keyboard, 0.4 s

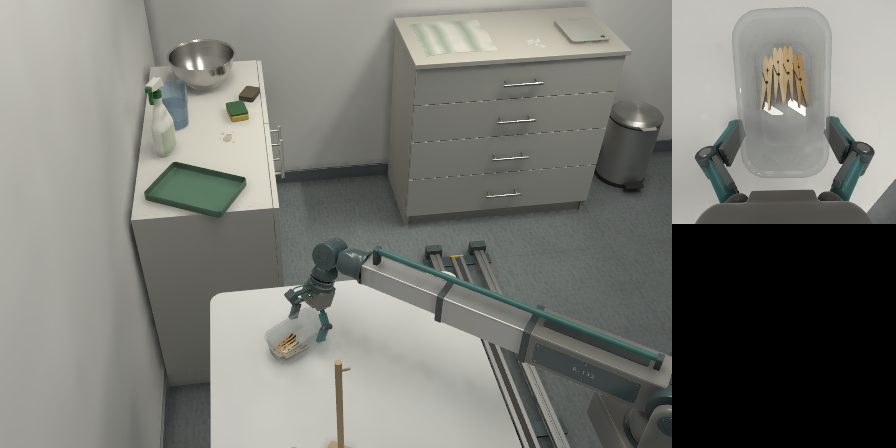R -81 1402 1274, -28 93 -25, -67 0 74, 96. Base. Camera 1388, 0 64 77, 100 0 0

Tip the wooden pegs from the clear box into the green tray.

> f2 x11
